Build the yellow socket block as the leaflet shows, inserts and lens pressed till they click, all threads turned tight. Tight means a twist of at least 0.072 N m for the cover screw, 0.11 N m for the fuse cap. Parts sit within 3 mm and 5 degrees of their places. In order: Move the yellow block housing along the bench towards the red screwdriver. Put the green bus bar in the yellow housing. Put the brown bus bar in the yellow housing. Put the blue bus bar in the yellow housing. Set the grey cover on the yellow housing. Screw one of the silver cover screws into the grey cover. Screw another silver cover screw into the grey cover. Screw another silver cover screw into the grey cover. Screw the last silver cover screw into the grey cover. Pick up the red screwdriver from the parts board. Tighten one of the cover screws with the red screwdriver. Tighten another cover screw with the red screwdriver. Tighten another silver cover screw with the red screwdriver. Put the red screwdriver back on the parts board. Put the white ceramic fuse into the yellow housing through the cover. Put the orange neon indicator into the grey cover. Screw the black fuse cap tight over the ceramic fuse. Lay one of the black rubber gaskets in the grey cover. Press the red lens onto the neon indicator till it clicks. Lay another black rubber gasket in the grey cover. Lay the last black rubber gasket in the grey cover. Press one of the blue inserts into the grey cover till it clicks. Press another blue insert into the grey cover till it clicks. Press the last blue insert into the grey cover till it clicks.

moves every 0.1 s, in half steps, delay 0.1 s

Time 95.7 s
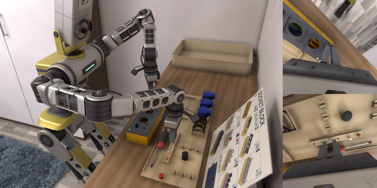C531 R529670437500600500463500407019e466604404 L509660513500600500486500599008e505579580

R500528500 L504520502
R500524500 L504520502
L501516502
L500514500
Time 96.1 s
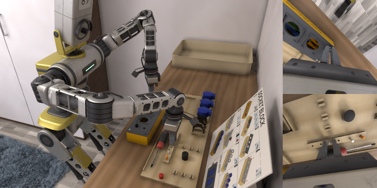C531 R529674437500600500463500407019e466606404 L509663513500600500486500599008e506580580

L500512500
L500506500e504510502
R500500500500498500481
hold
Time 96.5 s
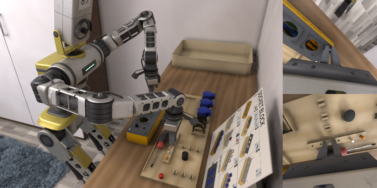C531 R529674437500600500463500407019e466606404 L509665514500600500486500599008e507582580

hold
hold
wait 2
R502486499
R502468499
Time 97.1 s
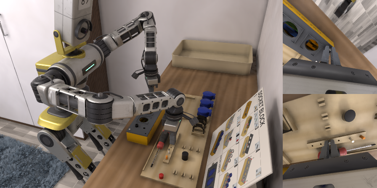C531 R529674437500600500464500407008e466606404 L509665514500600500486500599008e507582580

R498450501500492500500
R494442501500480500500
R492450502500470500500
R489468502501460502500
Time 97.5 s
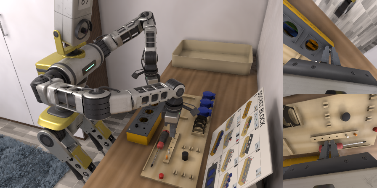C531 R528663437501600500474500404008e465602403 L509665514500600500486500599008e507582580

R485478502501440502500
R479482504500422500500
R474490504500406500500
R472496503500394500500
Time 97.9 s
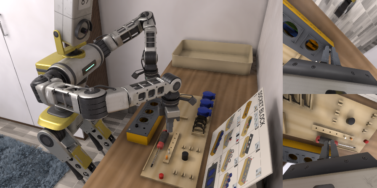C531 R524658438500600500523500403008e463599401 L509665514500600500486500599008e507582580

R470500504500390500500
R471500506500390500500
R470502504501390502500e486502485
R470502504499390503500e483498484
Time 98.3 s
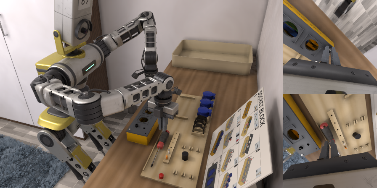C531 R518657439501600500587499452008e460601397 L509665514500600500486500599008e507582580

R471500506500390500500
R472500503500390500500
R472500503500390500500
R470500504500390500500
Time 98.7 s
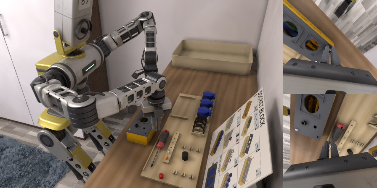C531 R511657440501600500595499532008e456601394 L509665514500600500486500599008e507582580

R471500506498390501500
R472502503498390501500e490500492
R472502503501390502500e487498490
R473502505501396502500
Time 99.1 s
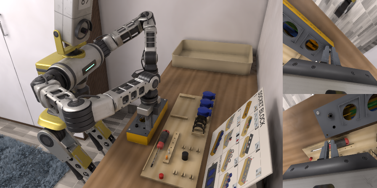C531 R505658441500600500539500592008e453602391 L509665514500600500486500599008e507582580

R479508504500420500500
R487512501500448500500
R494510501500474500500
hold
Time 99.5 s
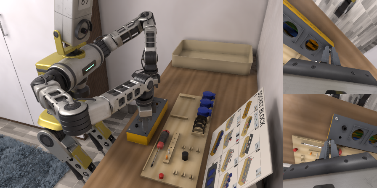C531 R500659442500600500488500599008e451604389 L509665514500600500486500599008e507582580

R500502500500498500500
hold
R500500500
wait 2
R504510502
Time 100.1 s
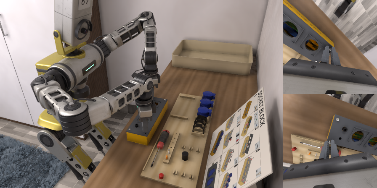C531 R500660442500600500486500599008e451604389 L509665514500600500486500599008e507582580

R507520503
R503520501
R502516499
R502514499
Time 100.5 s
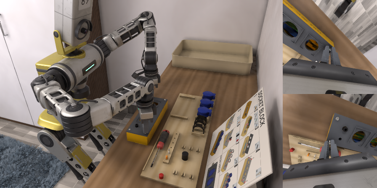C531 R501662442500600500486500599008e452605389 L509665514500600500486500599008e507582580

R500512500
R500508500
hold
hold
